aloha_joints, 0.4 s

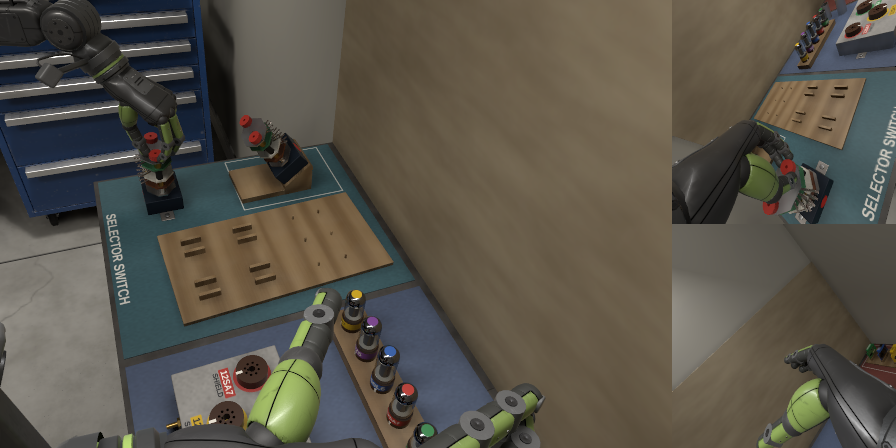R joints 43 68 0 141 -137 80 -49, 447 -292 437, 82 55 -14, 57 -82 6, 96, tips 15 -12 123, 21 106 124, 4 106 125, -13 107 122, -28 104 102. L joints 112 99 -108 125 94 -58 -9, 362 359 126, 0 1 -100, -84 55 1, 14, tips 16 -33 124, 23 -62 125, 5 -61 125, -10 -41 57, -22 -42 51. Torso joints 422. Base. Camera 328 -418 684, 32 65 -69, 92 -37 9
[1.946, 1.736, -1.888, 2.177, 1.633, -1.016, -0.152, 0.14, 0.016, -0.033, 0.124, 0.023, -0.062, 0.125, 0.005, -0.061, 0.125, -0.010, -0.041, 0.057, -0.022, -0.042, 0.051, 0.754, 1.195, 0.006, 2.453, -2.393, 1.390, -0.862, 1.00, 0.015, -0.012, 0.123, 0.021, 0.106, 0.124, 0.004, 0.106, 0.125, -0.013, 0.107, 0.122, -0.028, 0.104, 0.102, 0.422, 0.000, 0.000, 0.000]

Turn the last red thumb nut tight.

[1.897, 1.520, -1.903, 1.839, 2.166, -1.279, -1.173, 0.00, 0.016, -0.048, 0.118, 0.022, -0.055, 0.122, 0.006, -0.053, 0.122, -0.010, -0.043, 0.056, -0.021, -0.041, 0.052, 0.744, 1.195, 0.011, 2.456, -2.397, 1.387, -0.861, 1.00, 0.015, -0.012, 0.123, 0.021, 0.106, 0.124, 0.004, 0.106, 0.125, -0.013, 0.107, 0.122, -0.028, 0.104, 0.102, 0.424, 0.000, 0.000, 0.000]
